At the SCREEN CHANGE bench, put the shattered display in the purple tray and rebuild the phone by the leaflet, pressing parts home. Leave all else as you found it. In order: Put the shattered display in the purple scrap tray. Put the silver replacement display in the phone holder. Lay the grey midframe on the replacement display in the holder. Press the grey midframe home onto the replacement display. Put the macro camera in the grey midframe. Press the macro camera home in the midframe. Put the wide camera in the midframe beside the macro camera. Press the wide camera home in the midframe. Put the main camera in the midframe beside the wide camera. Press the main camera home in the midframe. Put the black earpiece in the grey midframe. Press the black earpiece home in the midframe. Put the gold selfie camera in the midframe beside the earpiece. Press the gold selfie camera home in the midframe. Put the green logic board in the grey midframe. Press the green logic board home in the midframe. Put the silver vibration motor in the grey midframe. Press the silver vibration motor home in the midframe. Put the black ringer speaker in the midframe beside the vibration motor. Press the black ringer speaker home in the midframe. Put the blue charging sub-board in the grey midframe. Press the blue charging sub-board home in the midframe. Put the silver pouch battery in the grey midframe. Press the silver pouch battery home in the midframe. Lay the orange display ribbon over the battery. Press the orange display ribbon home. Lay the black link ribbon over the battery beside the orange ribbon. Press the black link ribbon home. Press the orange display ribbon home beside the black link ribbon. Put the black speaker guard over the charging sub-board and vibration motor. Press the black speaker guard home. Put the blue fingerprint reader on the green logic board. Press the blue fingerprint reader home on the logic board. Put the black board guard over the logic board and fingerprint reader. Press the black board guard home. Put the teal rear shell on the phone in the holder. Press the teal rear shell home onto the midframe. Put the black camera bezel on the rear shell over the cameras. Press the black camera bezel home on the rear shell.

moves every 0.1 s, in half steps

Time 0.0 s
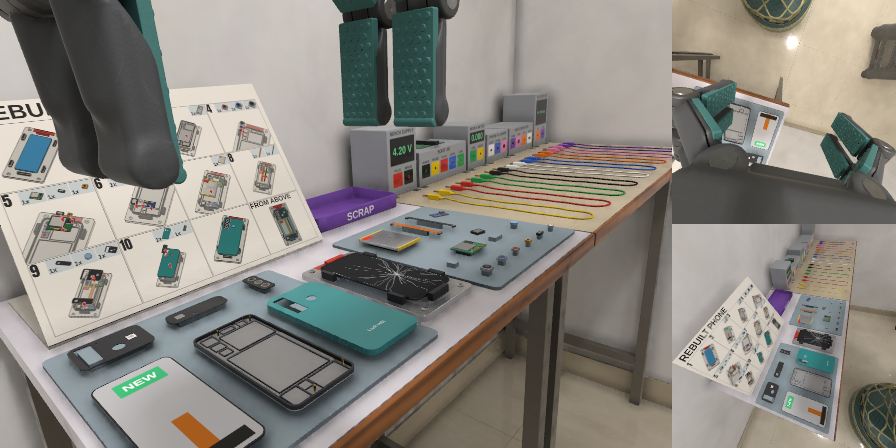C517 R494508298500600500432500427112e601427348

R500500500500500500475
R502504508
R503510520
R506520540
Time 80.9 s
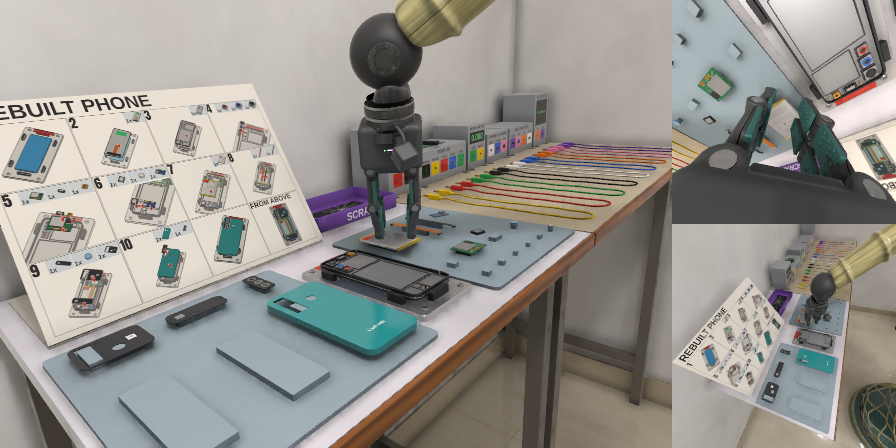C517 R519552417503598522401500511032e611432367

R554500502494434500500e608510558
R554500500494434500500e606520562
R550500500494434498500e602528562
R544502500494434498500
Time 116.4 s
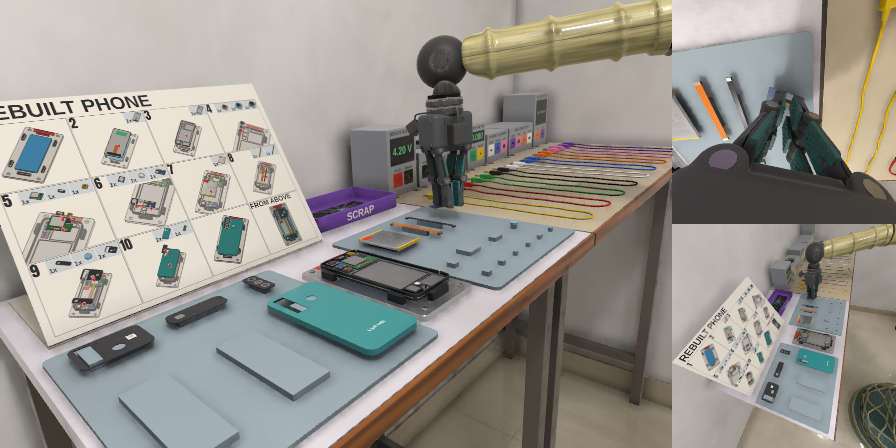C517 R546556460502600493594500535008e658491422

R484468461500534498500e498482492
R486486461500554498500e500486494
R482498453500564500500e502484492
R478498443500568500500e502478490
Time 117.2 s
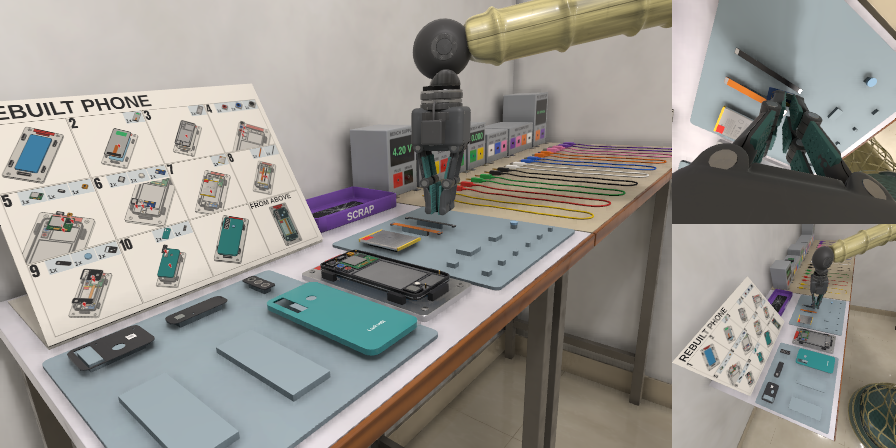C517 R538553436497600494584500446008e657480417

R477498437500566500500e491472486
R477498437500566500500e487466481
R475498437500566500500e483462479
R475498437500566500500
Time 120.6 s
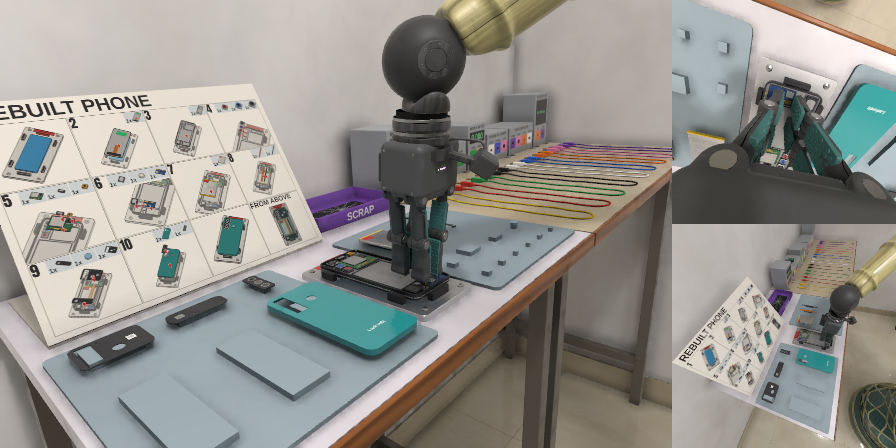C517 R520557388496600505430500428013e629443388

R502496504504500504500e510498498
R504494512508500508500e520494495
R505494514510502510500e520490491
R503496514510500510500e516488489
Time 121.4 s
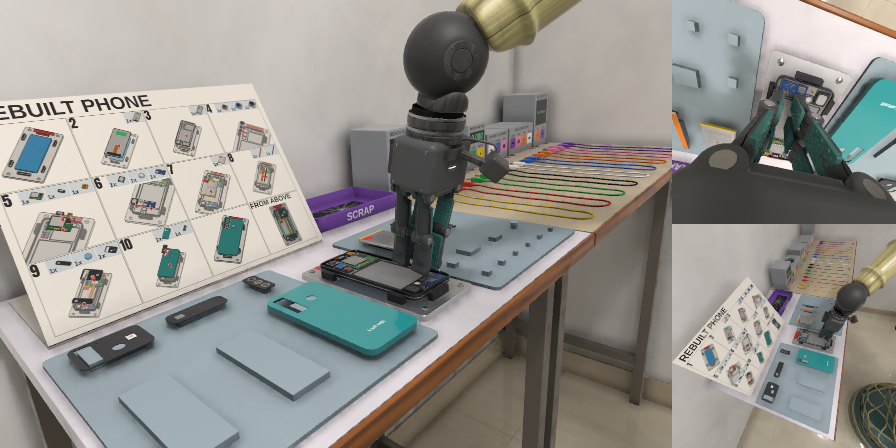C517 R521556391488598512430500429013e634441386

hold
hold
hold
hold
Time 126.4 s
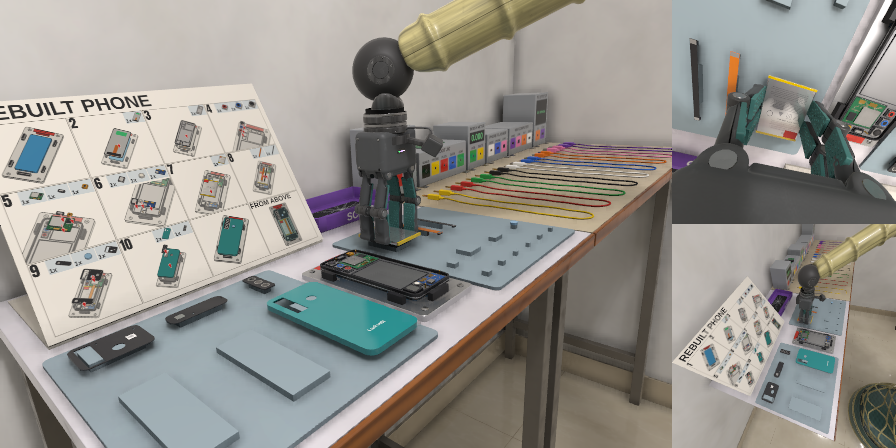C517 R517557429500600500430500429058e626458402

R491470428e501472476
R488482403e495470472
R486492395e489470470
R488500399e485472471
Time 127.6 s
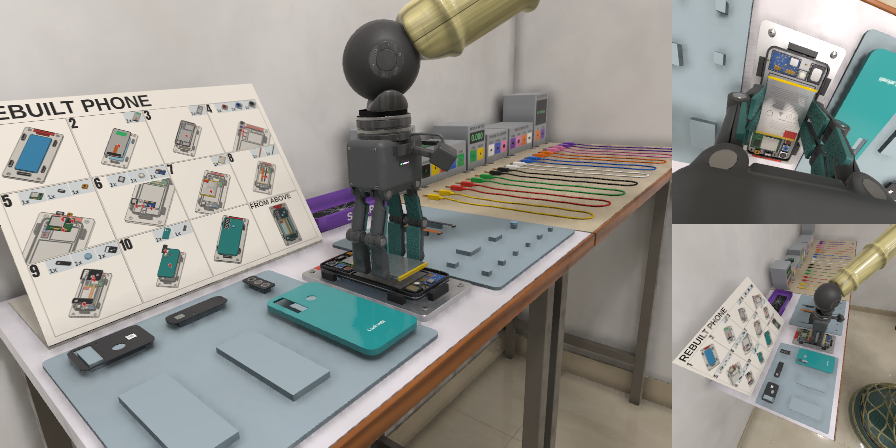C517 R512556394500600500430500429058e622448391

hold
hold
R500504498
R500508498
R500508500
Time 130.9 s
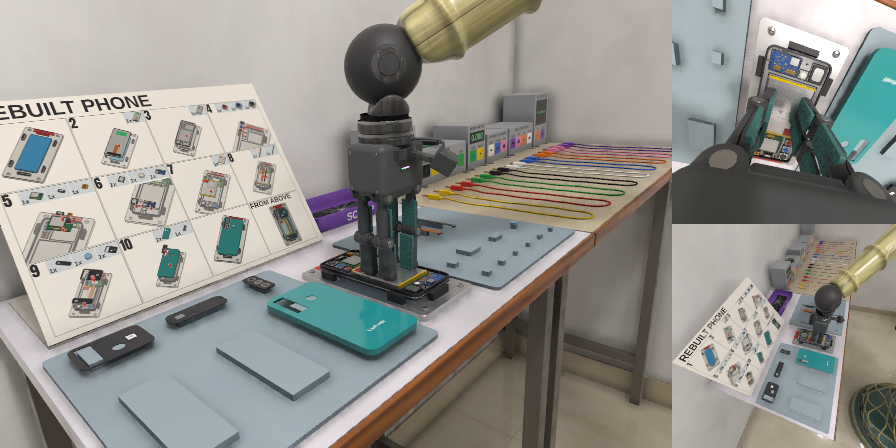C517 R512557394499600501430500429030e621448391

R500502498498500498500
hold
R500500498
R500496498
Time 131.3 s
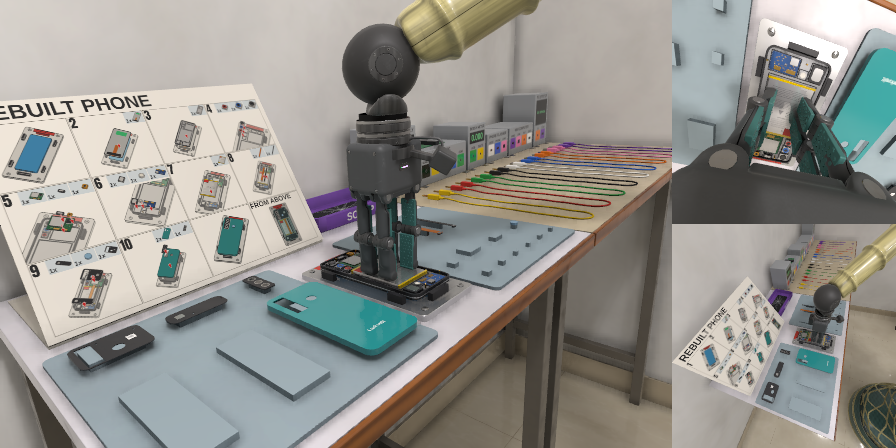C517 R512557394500600500430500429030e621448391

hold
R500498500
hold
hold
hold
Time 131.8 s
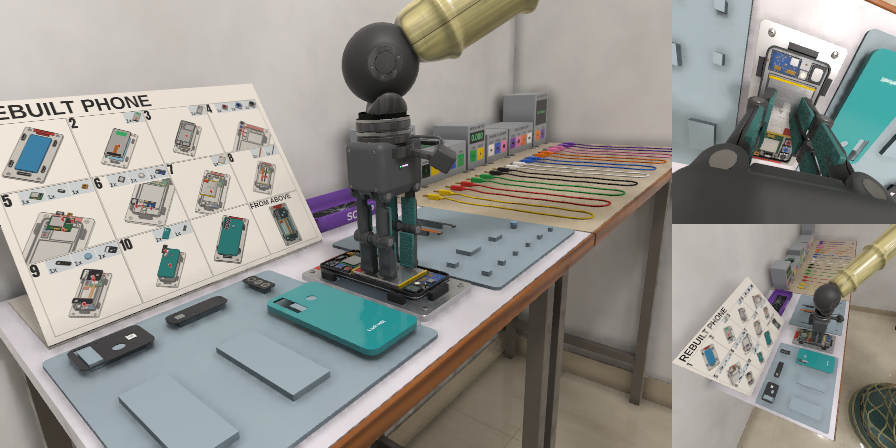C517 R512557394500600500430500429030e621448391

R500488498
R500474500e512496498
R494452506504500504500e518490493
R488436511508500508500e521480483
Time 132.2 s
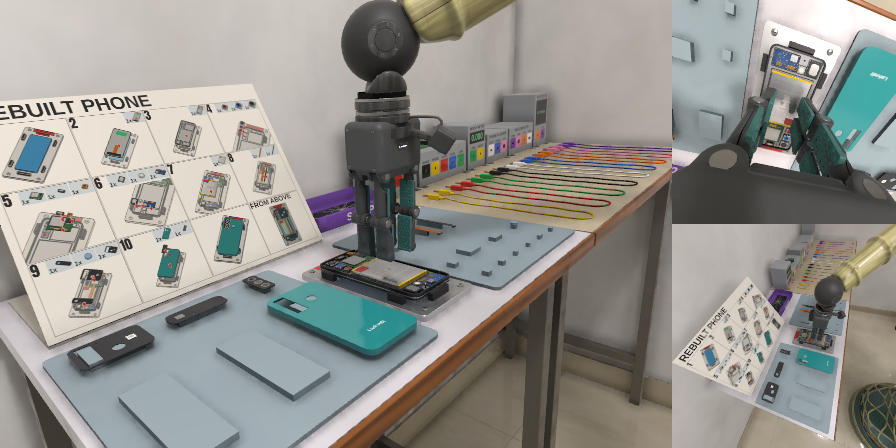C517 R511549395498600502430500429030e623446390

R483434515512500510500e519476479
R479442519513500513500
R481458517512500510500
R488472511508500506500
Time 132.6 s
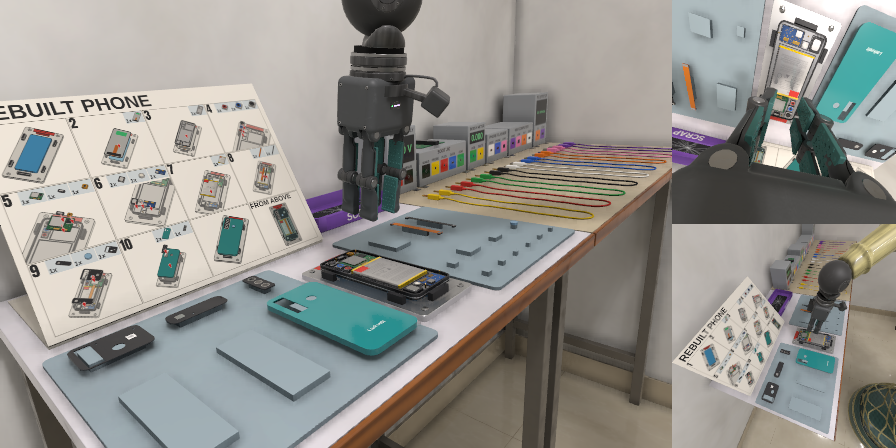C517 R508538398490599510430500429030e627442385

R492482508506500504500
R496490504504500504500
R498496502
R498496502
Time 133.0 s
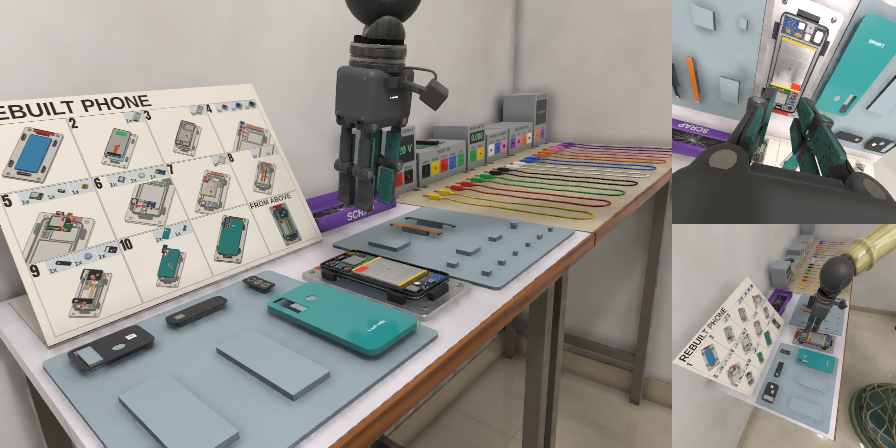C517 R507536399488599512430500429030e627440384

hold
hold
hold
R502510496498500498500
R506522492496500496500
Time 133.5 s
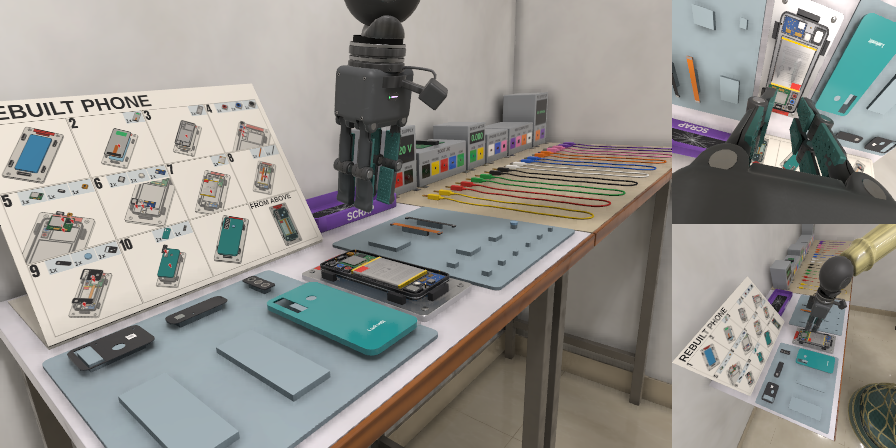C517 R507537399489599512430500429030e627441384

R510534490494500496500e495512514
R513542487494500494500e493516518
R513546487492500492500
R513544487492500492500
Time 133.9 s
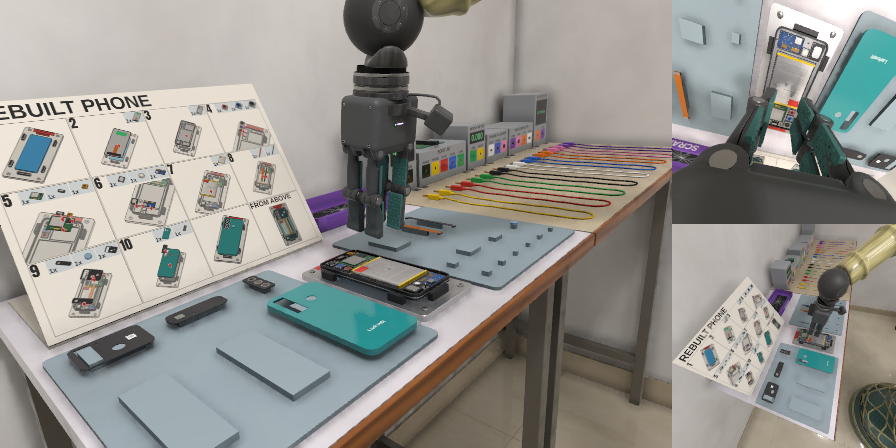C517 R509544397493599508430501429030e625444387

R513542487492500494500
R510538488494500494500
R508530490494500496500
R504520492496500496500
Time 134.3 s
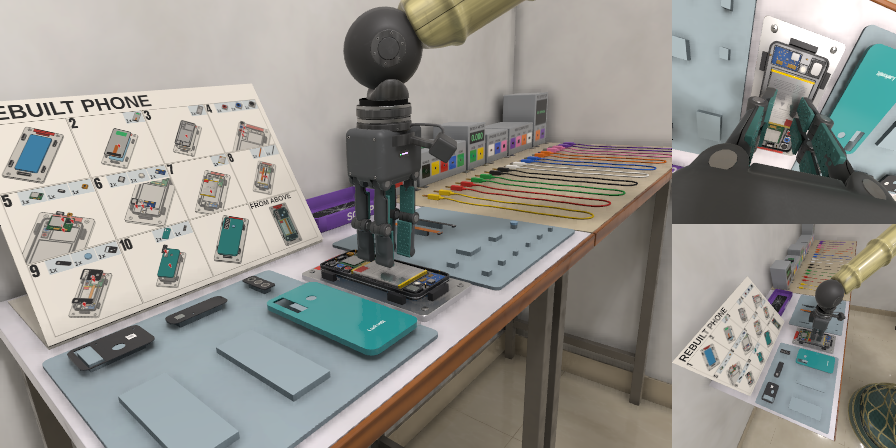C517 R512554394498600502430500429030e623446389

R504510496
hold
hold
hold
hold
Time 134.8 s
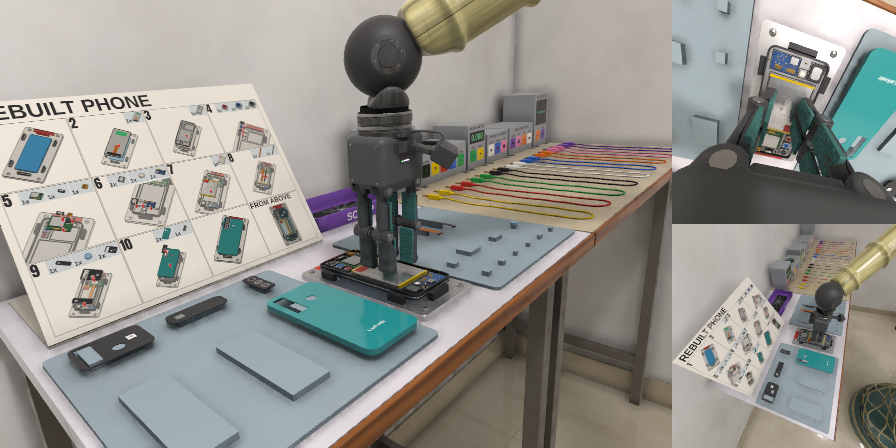C517 R512555394499600502430501429030e622446390

R500504500
R500508500e500508508
R500510500
R500510500
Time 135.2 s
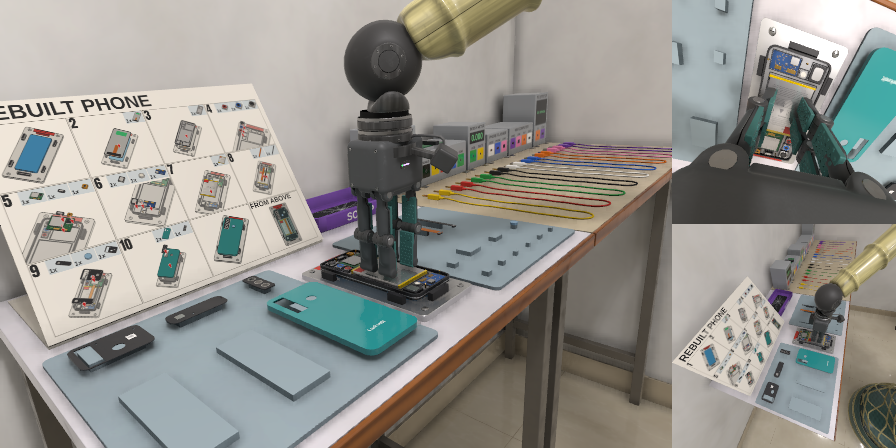C517 R512557394499600502430501429030e622448391

hold
R498502498
R500502498498500498500
hold
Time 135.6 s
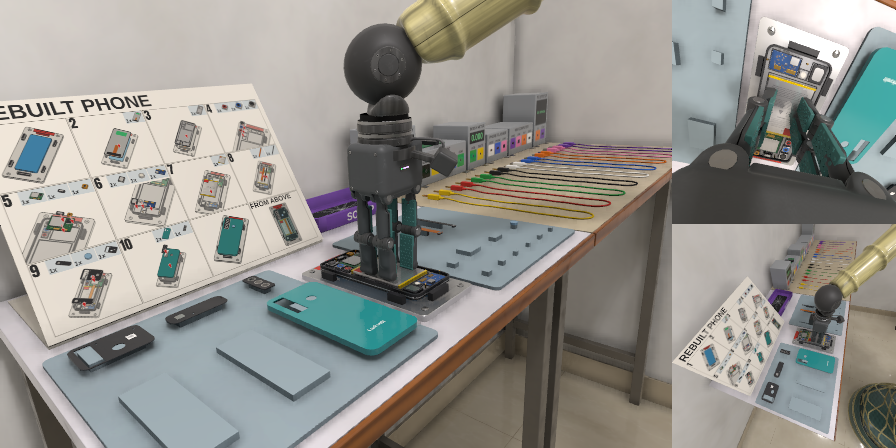C517 R512557394500600501430501429030e621448391

R500502500498500498500
hold
R500500498
R502496498500500500500
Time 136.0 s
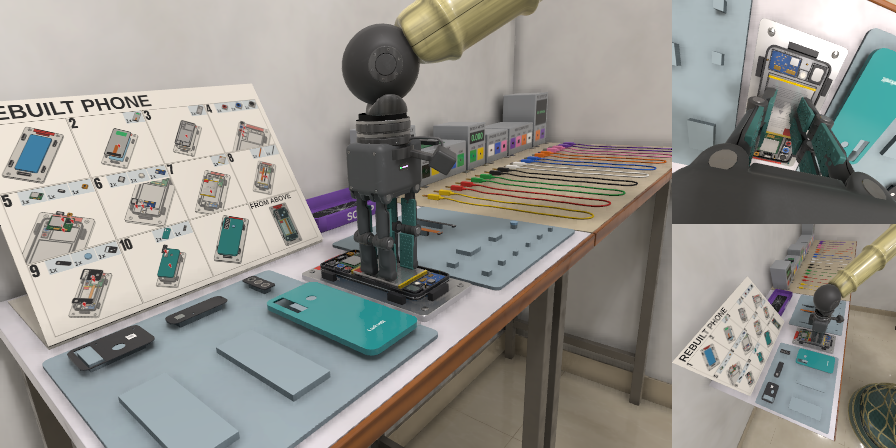C517 R512557394500600500430500429030e621448391

hold
R500498500
hold
hold
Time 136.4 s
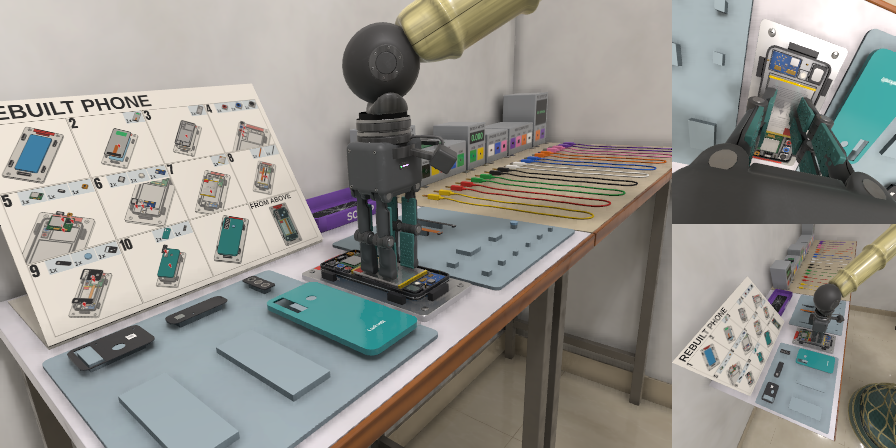C517 R512557394500600500430500429030e621448391

hold
R500488498
R498472500
R494450506504500504500
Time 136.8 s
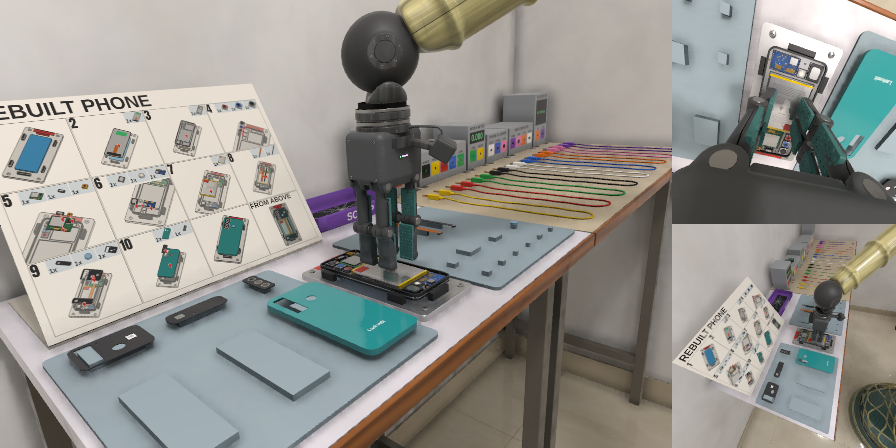C517 R512553394500600500430500429030e622447390

R488436511508500508500e521482485
R483436515512500510500e519482483
R481446521513500513500
R481458517512500510500
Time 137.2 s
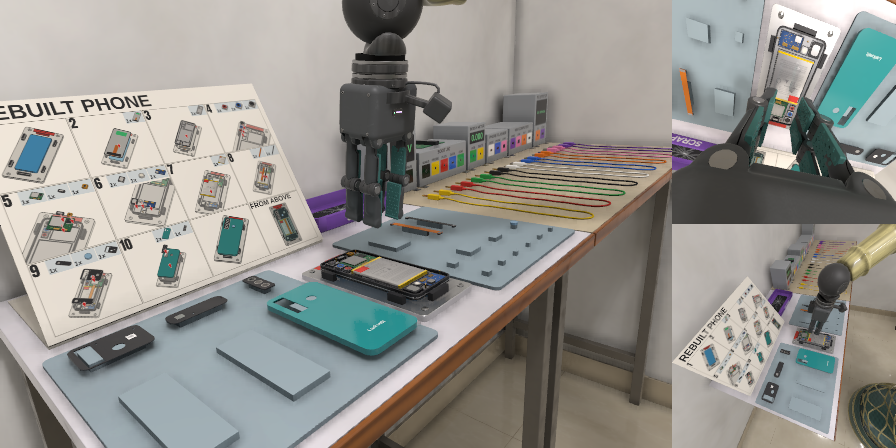C517 R508540398491599509430500429030e627443386

R488470511508500506500
R492482506504500504500
R496490504504500504500
R498494502
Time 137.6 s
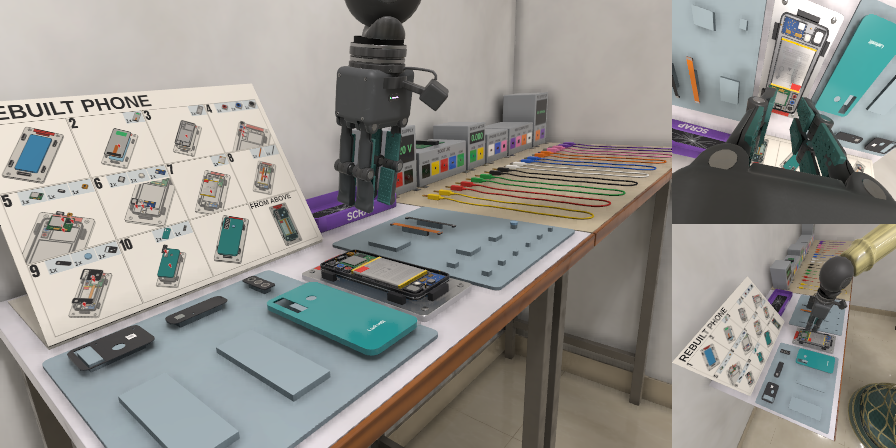C517 R507536399488599512430500429030e628441384

R498496500
hold
hold
R500500500
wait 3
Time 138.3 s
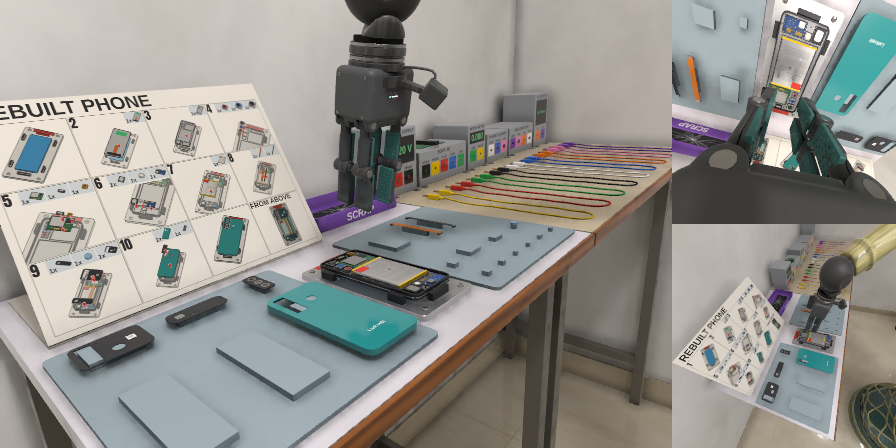C517 R507536399488598512430500429030e627440384

R502510496498500498500
R506522492496500496500
R510534490494500496500e493512514
R513542487492500494500e493516518
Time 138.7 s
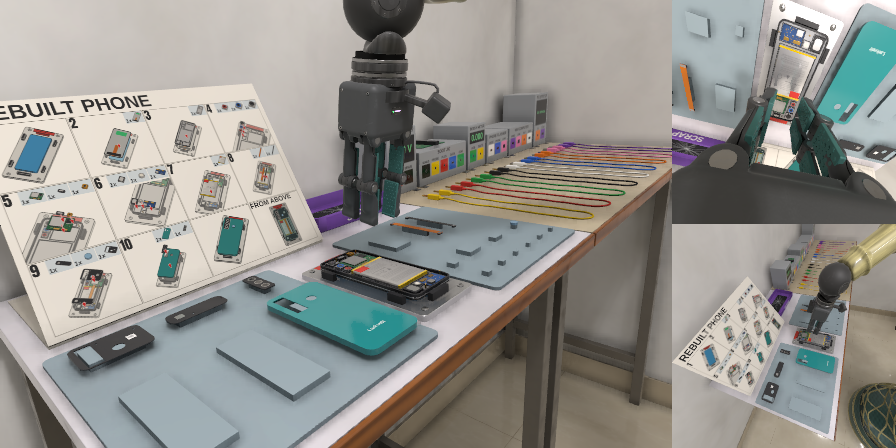C517 R508540398490599510430500429030e627442385

R513544487492500492500e489516518
R511544486492500492500e487516515
R513544487492500494500e487516513
R512540489494500494500e490514512
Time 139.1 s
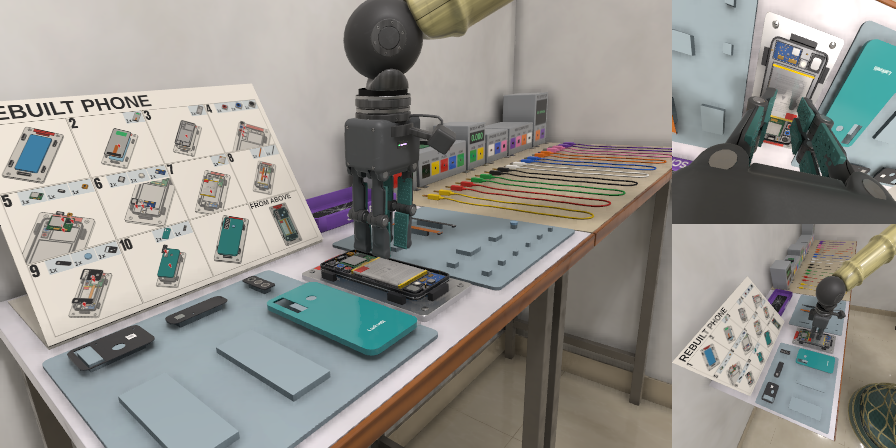C517 R511552395497600504430500429030e624445389

R508528490496500496500
R504520492496500496500
hold
R502502500
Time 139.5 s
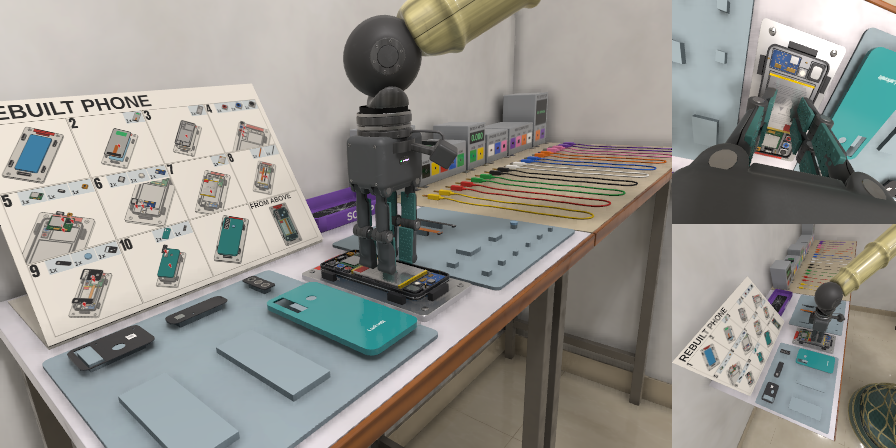C517 R512555394499600502430500429030e622447390

hold
R500498498
hold
hold
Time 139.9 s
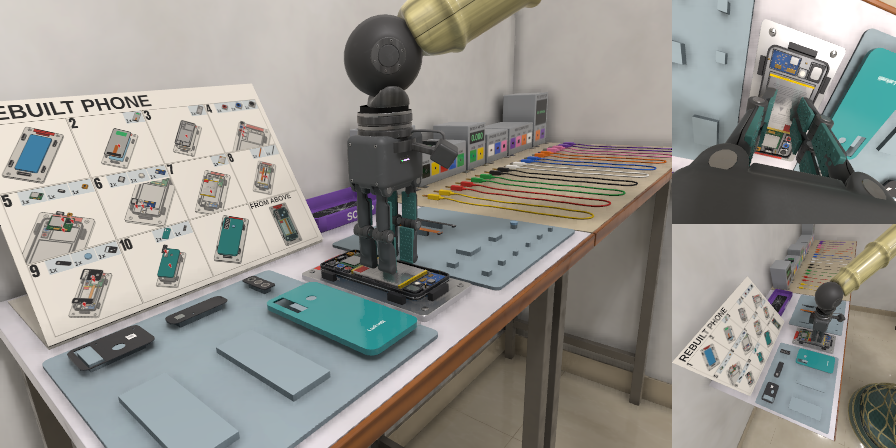C517 R512555394499600502430500429030e622447390

R500504500
R500510500
R500512500
R500510500
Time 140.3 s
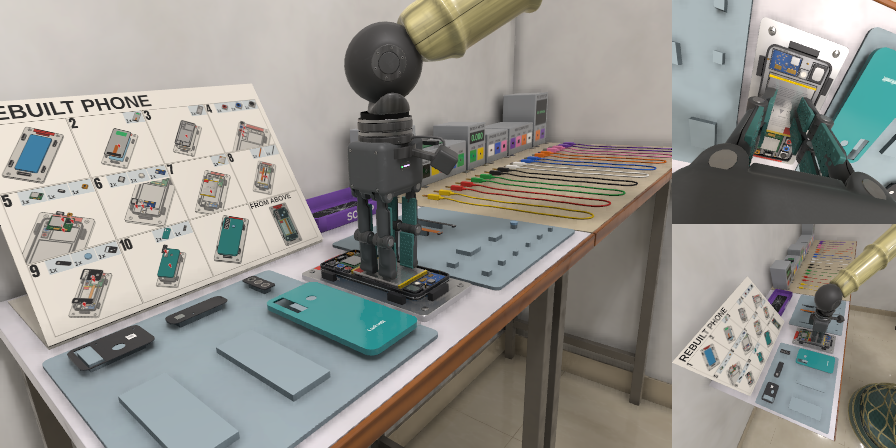C517 R512557394499600501430500429030e622447390

hold
hold
R500502498498500498500
hold
R500502498498500498500
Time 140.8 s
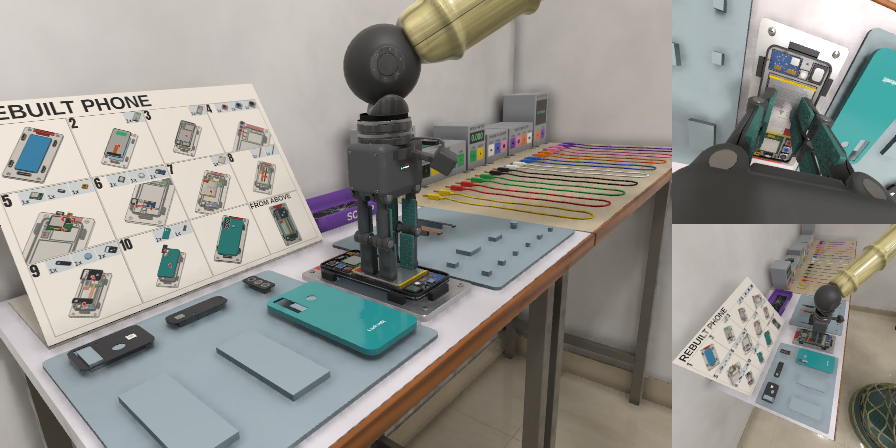C517 R512557394500600501430500429030e621448391

hold
R500500498
R500496498
hold
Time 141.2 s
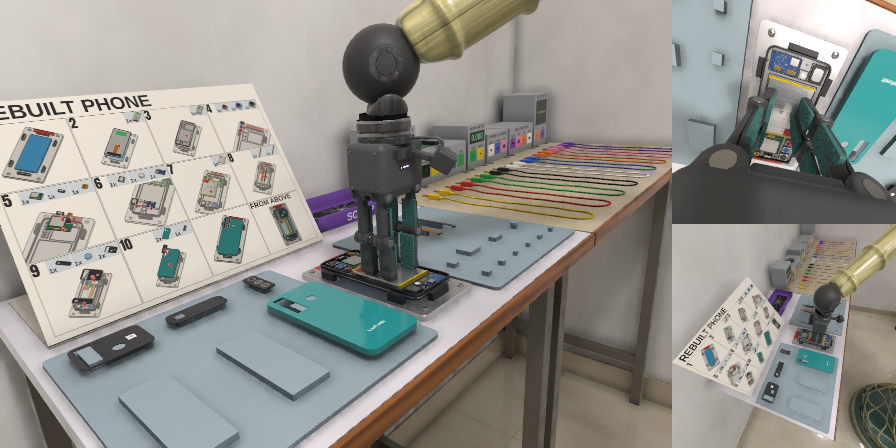C517 R512557394500600500430500429030e621448391

hold
hold
R500488500
R500472500
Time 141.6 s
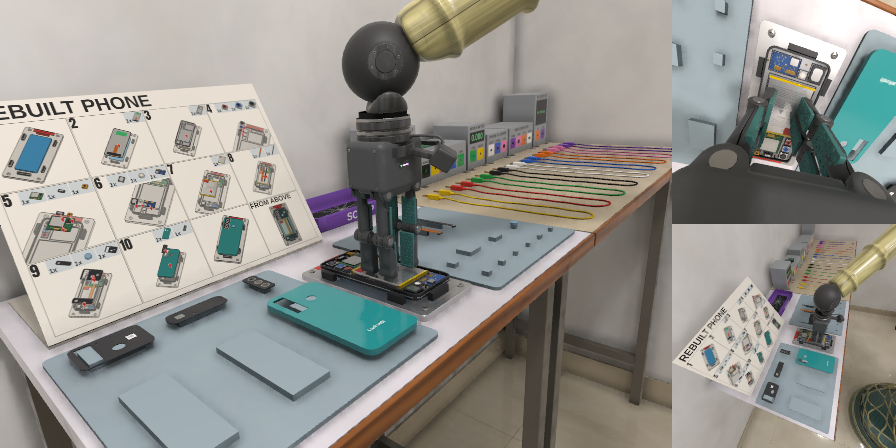C517 R512556394500600500430500429030e621448390

R494452506504500504500e516488493
R488436511508500508500e521484487
R483436517512500510500e519478481
R481444519513500513500e515478481
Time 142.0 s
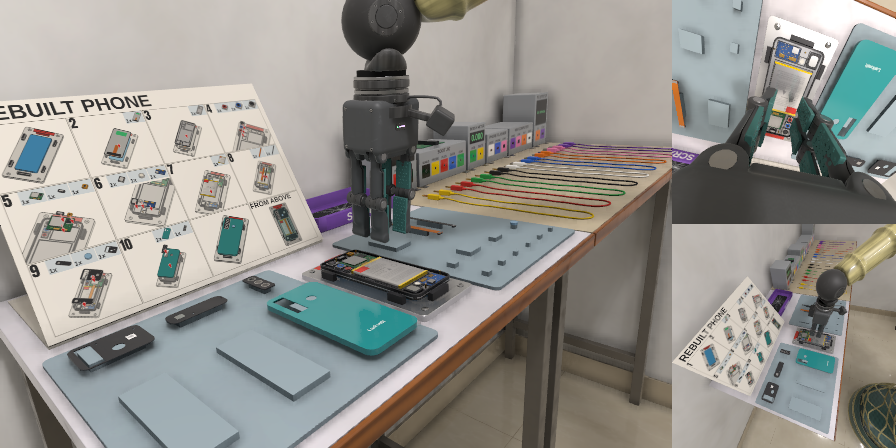C517 R510544396495600505430500429030e626444388

R481458515512500510500e511482482
R488472511508500508500e506490488
R492482508506500504500e506494492
R496488506504500502500e502496496
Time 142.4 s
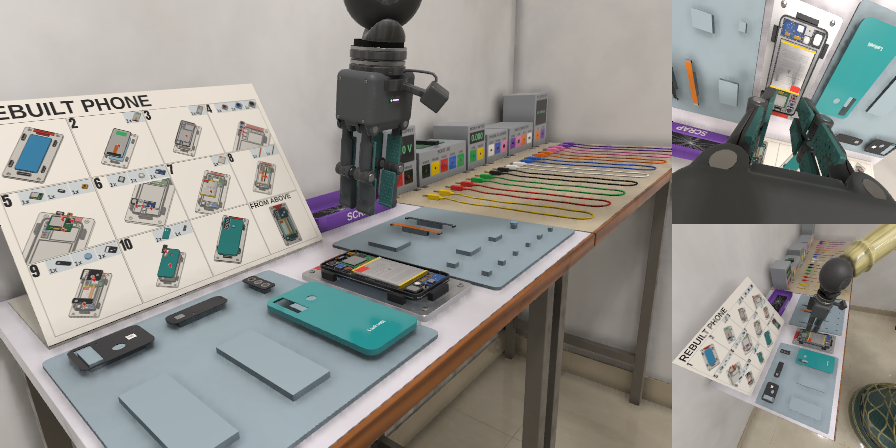C517 R507537399489599512430500429030e627441385

R498494502502500502500
R498498500
hold
hold
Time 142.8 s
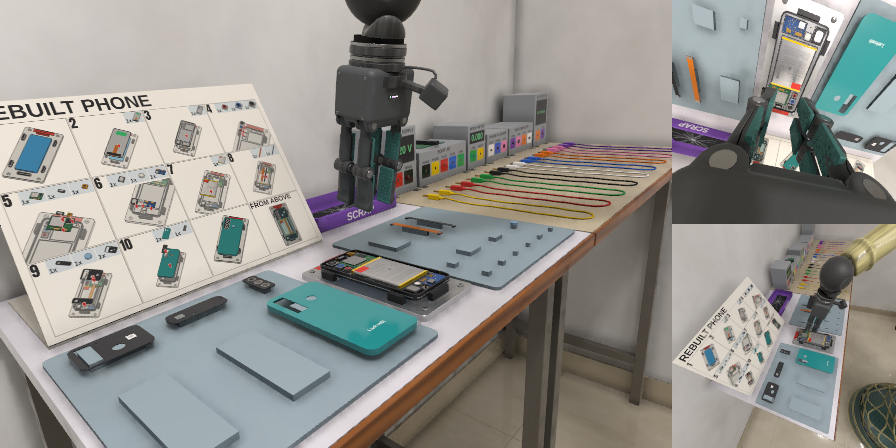C517 R507536399488598512430500429030e628441385

R502510496498500498500
R506522494496500496500
R508534490494500496500
R510540488494500494500
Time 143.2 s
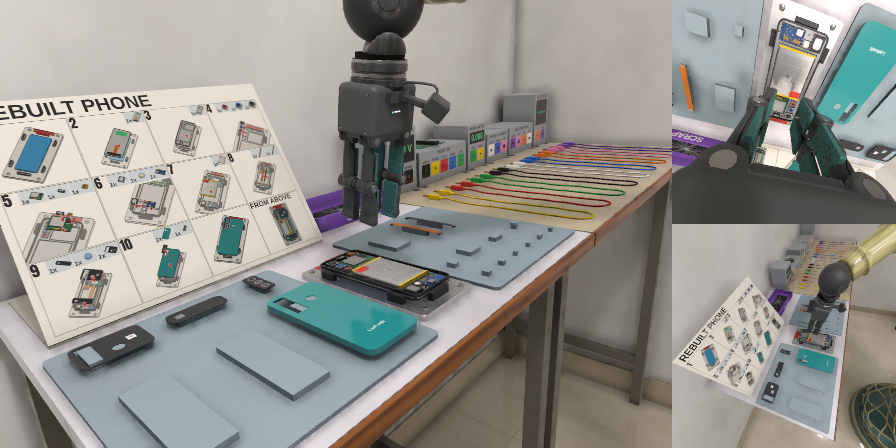C517 R508542398491599509430500429030e627442386

R515544487492500492500
R513544485492500492500e489518518
R513544487492500494500
R510540488492500494500
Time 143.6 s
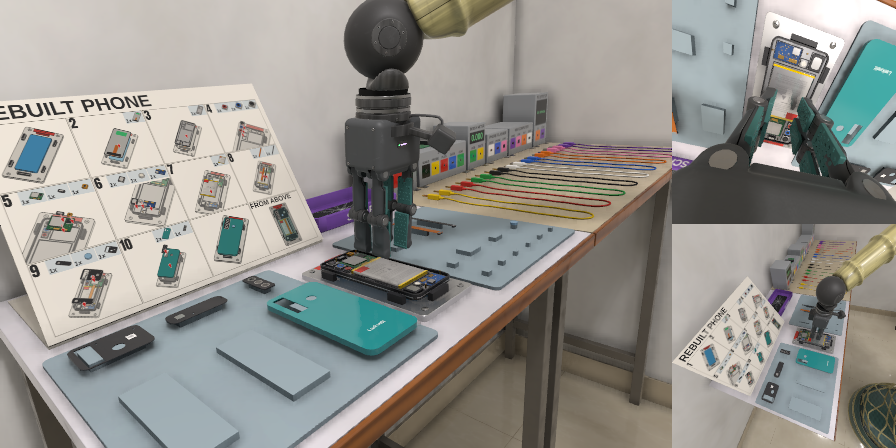C517 R511552395497600504430500429030e624445389

R508530490494500494500
R504520492
R502508496
R502500498
